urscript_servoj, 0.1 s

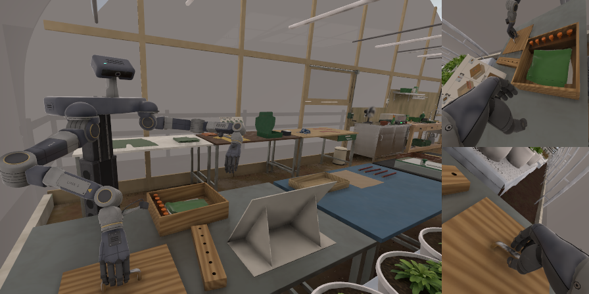R joints 71 73 -105 82 39 -55 69, 533 -452 53, 0 0 -100, 79 -61 0, 21, tips 15 29 125, 21 65 126, 4 64 126, -12 64 122, -28 68 109. L joints 33 85 -81 39 116 -85 -81, 614 229 199, -1 0 -100, -9 100 0, 58, tips 15 -10 124, 21 -83 125, 4 -84 125, -13 -84 122, -28 -85 109. Torso joints 624. Base. Camera 1006 -855 589, -37 90 -23, 92 39 3
servoj([1.2385, 1.2749, -1.8283, 1.4266, 0.6766, -0.9528, 1.2049]) # right
rq_move(199) # right
set_thumb([0.015, 0.029, 0.125]) # right
set_index([0.021, 0.065, 0.126]) # right
set_middle([0.004, 0.064, 0.126]) # right
set_ring([-0.012, 0.064, 0.122]) # right
set_little([-0.028, 0.068, 0.109]) # right
servoj([0.5769, 1.4849, -1.4151, 0.6722, 2.0322, -1.4910, -1.4072]) # left
rq_move(100) # left
set_thumb([0.015, -0.010, 0.124]) # left
set_index([0.021, -0.083, 0.125]) # left
set_middle([0.004, -0.084, 0.125]) # left
set_ring([-0.013, -0.084, 0.122]) # left
set_little([-0.028, -0.085, 0.109]) # left
set_torso([0.624])
set_base([0.000, 0.000, 0.0000])

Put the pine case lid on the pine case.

servoj([1.2302, 1.2581, -1.8520, 1.4046, 0.6532, -0.9276, 1.2256]) # right
rq_move(225) # right
set_thumb([0.015, 0.034, 0.125]) # right
set_index([0.021, 0.058, 0.126]) # right
set_middle([0.004, 0.058, 0.126]) # right
set_ring([-0.012, 0.058, 0.122]) # right
set_little([-0.028, 0.063, 0.109]) # right
servoj([0.5772, 1.4837, -1.4154, 0.6726, 2.0319, -1.4901, -1.4079]) # left
rq_move(99) # left
set_ring([-0.013, -0.083, 0.122]) # left
